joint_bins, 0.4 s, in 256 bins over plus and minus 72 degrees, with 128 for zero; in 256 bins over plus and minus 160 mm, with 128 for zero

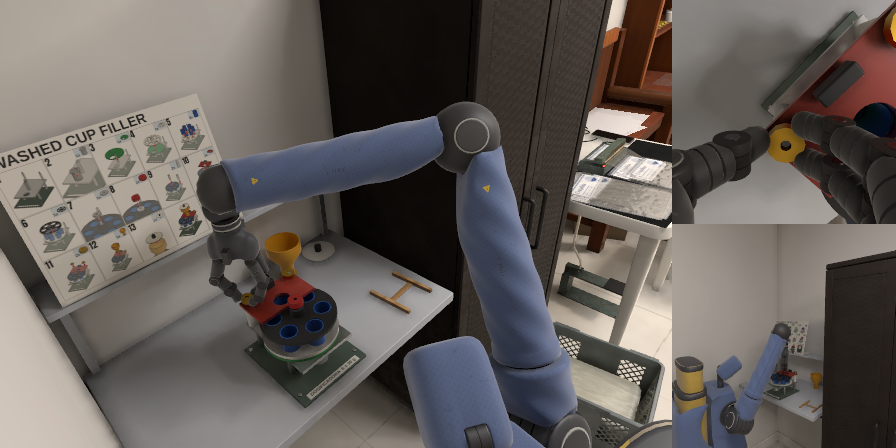R joints 154 8 -122 94 -67 62 -58, 643 58 174, 0 0 -100, -67 -75 0, 16, tips 0 -22 176, 15 15 177, -15 19 178. Torso joints 227. Base. Camera -143 290 838, 71 -45 -54, -58 -81 -10

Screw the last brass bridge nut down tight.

122 131 137 126 114 122 196 3 128 128 128 128 128 128 128 128 128 128 128 128 128
